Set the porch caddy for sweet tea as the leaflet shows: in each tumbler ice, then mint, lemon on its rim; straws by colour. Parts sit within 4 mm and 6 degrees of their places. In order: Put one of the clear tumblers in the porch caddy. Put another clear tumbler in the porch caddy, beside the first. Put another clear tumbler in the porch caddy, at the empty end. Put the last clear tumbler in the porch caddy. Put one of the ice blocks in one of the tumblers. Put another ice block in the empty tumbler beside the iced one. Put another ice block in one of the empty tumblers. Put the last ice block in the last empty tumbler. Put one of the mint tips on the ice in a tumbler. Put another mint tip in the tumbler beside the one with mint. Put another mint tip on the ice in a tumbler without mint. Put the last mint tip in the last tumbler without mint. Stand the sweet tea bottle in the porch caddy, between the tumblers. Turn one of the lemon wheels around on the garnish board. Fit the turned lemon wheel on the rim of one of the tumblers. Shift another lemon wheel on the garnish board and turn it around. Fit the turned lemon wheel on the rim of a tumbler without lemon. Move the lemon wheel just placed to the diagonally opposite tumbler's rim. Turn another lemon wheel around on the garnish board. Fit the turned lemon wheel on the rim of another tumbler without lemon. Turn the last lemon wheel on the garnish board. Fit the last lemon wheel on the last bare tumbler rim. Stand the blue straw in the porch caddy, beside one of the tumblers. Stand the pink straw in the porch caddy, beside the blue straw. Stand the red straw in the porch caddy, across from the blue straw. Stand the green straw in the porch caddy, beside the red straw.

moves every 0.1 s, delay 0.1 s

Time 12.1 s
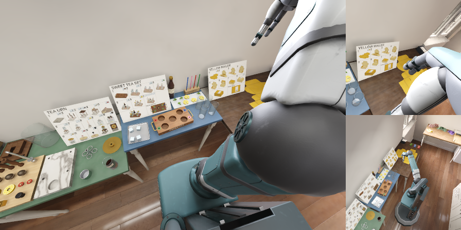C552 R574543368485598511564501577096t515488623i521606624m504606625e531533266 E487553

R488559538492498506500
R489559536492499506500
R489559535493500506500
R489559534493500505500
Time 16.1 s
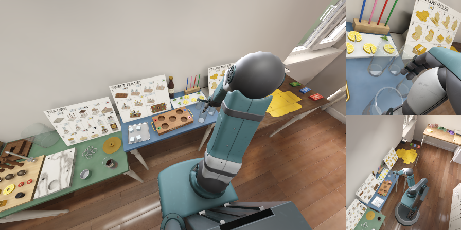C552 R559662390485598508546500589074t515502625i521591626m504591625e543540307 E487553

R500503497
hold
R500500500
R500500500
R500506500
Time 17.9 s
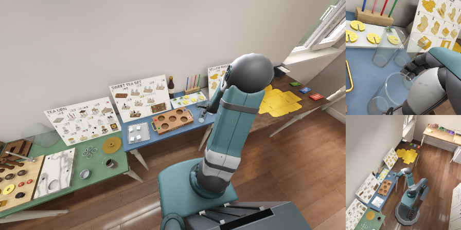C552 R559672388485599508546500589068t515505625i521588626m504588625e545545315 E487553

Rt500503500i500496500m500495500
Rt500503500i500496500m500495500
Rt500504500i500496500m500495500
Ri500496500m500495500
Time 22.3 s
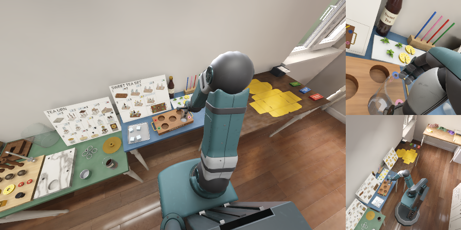C552 R522670387484599503516500599056t515509624i521581626m504579625e532542312 E487553

Rt500496500i500508500m500509500
Ri500504500
R500498500t500501500
R500488500
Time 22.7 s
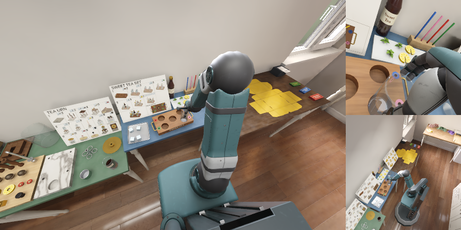C552 R522670387484599503516500599070t515504624i521589626m504589625e532542312 E487553

R500477500t500498500i500503500m500503500
R501469500
R503467502500501500500
R513472510500504501500
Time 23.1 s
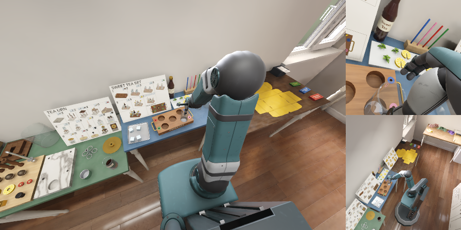C552 R522659387484599503516500599073t515503625i521591626m504591625e533539305 E487553

R526481520500508501500
R541490531500512502500
R551498538500515503500
R557503541501515503500
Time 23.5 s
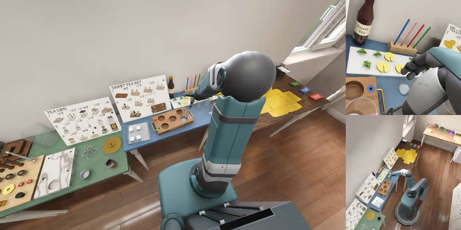C552 R535652397482598505529500596074t515503625i521591626m504591625e535538303 E487553

R559505542502515502500
R560507542502514502500
R560508542502513502500
R556512538502512502500
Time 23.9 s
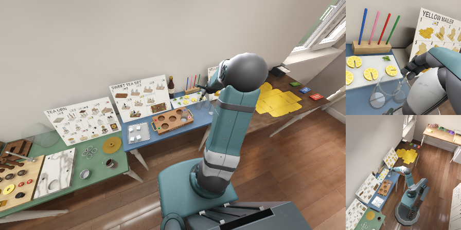C552 R558654415480597510549501587074t515503625i521591626m504592625e543545316 E487553

R549517533502510501500
R534520523502507501500
R519520512
R509513504
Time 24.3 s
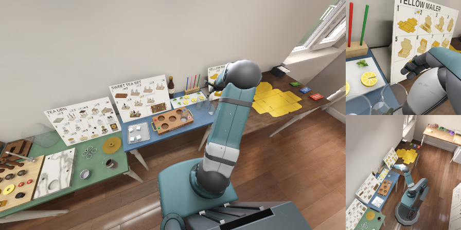C553 R575661428479597514559501581074t515503625i521592626m504592625e551555328 E487553

hold
hold
hold
R501506500
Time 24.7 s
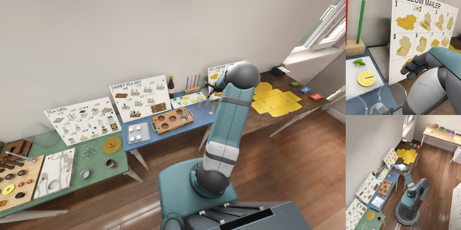C552 R576663428479597515559500580074t515503625i521592626m504592625e552557330 E487553

R501512500
R500515500
R500515500
R500514500
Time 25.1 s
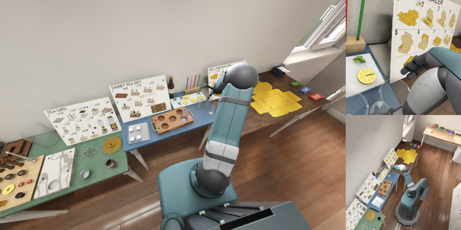C552 R577668428479597515559500580074t515503625i521592626m504592625e553559332 E487553

R500512500
R500508500
hold
hold
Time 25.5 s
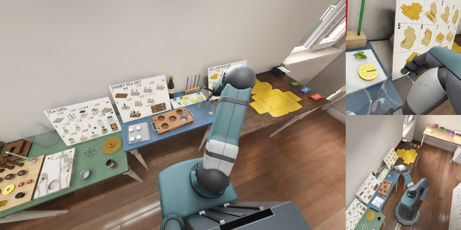C552 R577673428479597515559500580074t515503625i521592626m504592625e554562334 E487553

hold
Rt500504500i500496500m500495500
hold
Rt500504500m500495500
Rt500504500i500496500m500495500
Rt500504500m500495500
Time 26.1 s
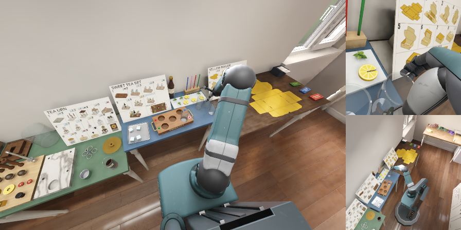C552 R577673428479597515559500580066t515506625i521588626m504587625e554562334 E487553

Rt500504500i500496500m500495500
Rt500504500i500496500m500495500
Rt500504500i500496500m500495500
Rt500504500i500496500m500495500
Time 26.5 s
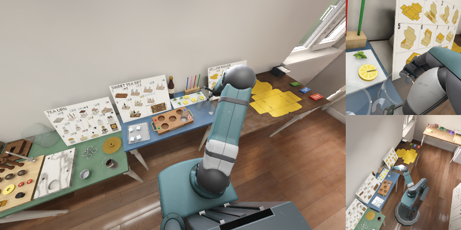C552 R577673428479597515559500580057t515510625i521583626m504581626e554562334 E487553

Rt500499500i500496500m500499500
Ri500495500
Rt500504500i500498500m500498500
Rt501512499i500496499m500496499
Rt501518498i500493499m500494499
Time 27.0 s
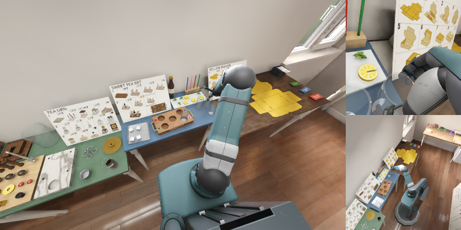C552 R577673428479597515559500580054t515510625i521579626m504579626e554562334 E487553

R500495499i500491499
R500486500t501517498i499489499m501492499
R500474500m501492498
R500461500
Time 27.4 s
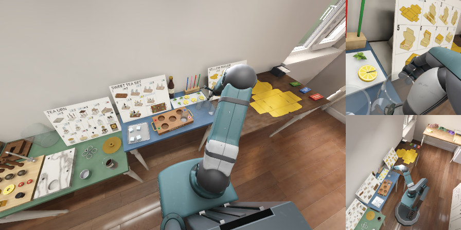C553 R577670428479597515559500580051t515513624i521579626m504578626e553561333 E487553

R499450499
R498440499
R496436499
R494433498500499500500
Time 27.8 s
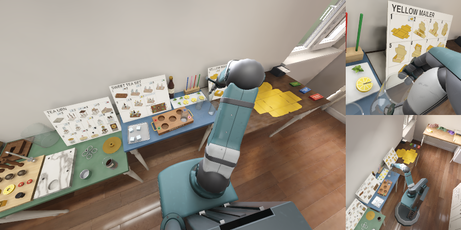C552 R576651428479597515559500580051t515512624i521579626m504578626e551552324 E487553

R491436497
R486440495500498500500
R480454493500497500500
R475471491500496500500
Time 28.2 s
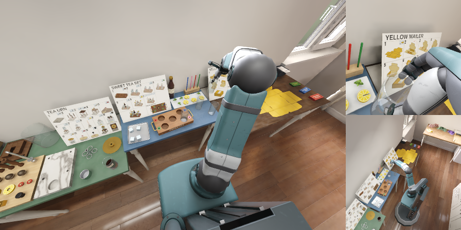C552 R573624427479597515558500581051t515512624i521579626m504578626e546544313 E487553

R469494489499495500500
R463515488499494500500
R458531486500493500500
R454539484500492500500
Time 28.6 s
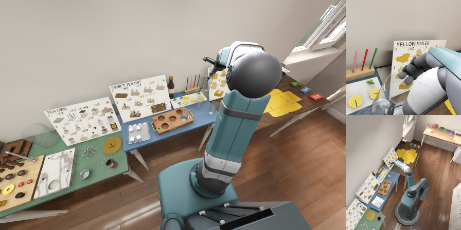C552 R560620422478597513552500585051t515512624i521579626m504578626e542540307 E487553

R452541483500491500500
R451543483500491500500
R451543483500491501500
R451542483500491501500
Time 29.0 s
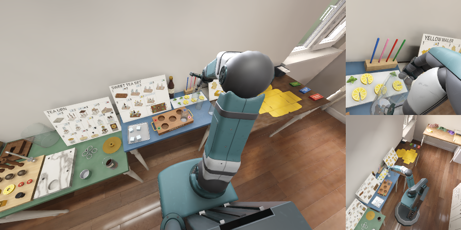C552 R541637415477597511541499591051t515512624i521579626m504578626e538540307 E487553

R453540484500491500500
R456537485499491500500
R464530488499493500500
R473521491500495501500
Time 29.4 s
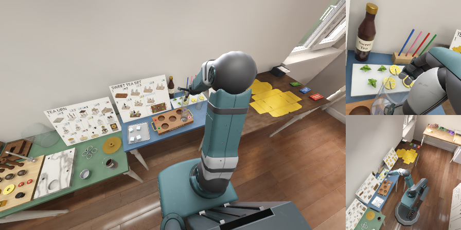C552 R522655408476597507528500596051t515512624i521579626m504578626e533543313 E487553

R483512494500497501500
R492505497
hold
hold
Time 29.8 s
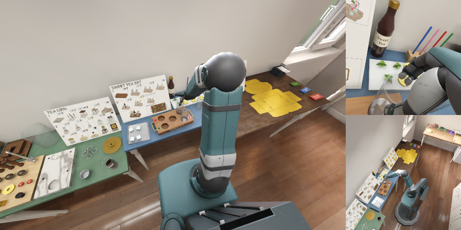C552 R514661405475597506523500597051t515512624i521579626m504578626e530544316 E487553

hold
R500504500
R500510500
R500513500501501501500
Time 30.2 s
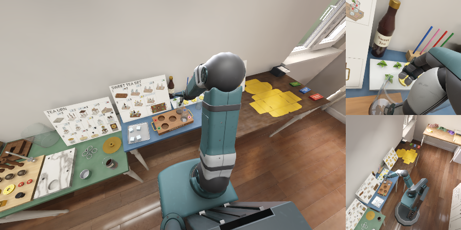C552 R514662405475597506523500597051t515512624i521579626m504578625e530545317 E487553

R500514500
R500514500500500500500
R500512500
R500507500t500517498i500490499
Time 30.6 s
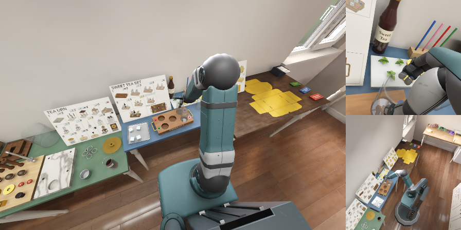C552 R514668406474596507524500597051t515512624i521579626m504578625e529547321 E487553

hold
hold
R500500500t500513499i500492499m500495499
Rt500504500i500497500m500498500
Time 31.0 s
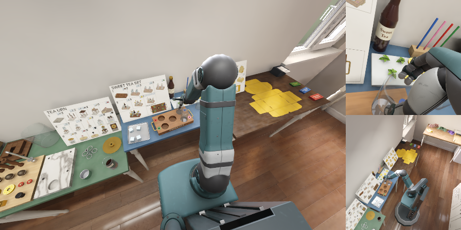C552 R514670406474596506524500597051t515512624i521579626m504578626e529548322 E487553

Rt500499500i500501500m500501500
Rt501497500i500504500m500503500
Rt501496500i500505500m500505500
Rt501492500i499510500m500511500
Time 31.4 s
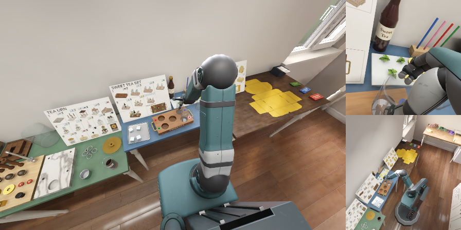C552 R514670406474596506524500597056t515510625i522581626m504580626e529548322 E487553

Rt500495500i499507500m500508500
Rt500498500
R500498499
R500489500i500499500
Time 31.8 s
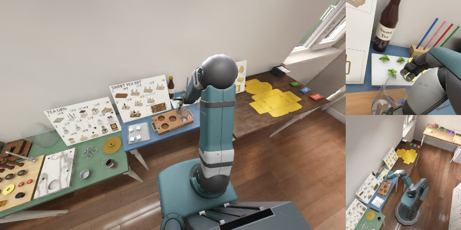C552 R514670406474596506524500597070t515504625i521589626m504589626e529548322 E487553

R500478500t500497500i500502500m500503500
R501470500
R503468500t500498500
R512473505500503500500
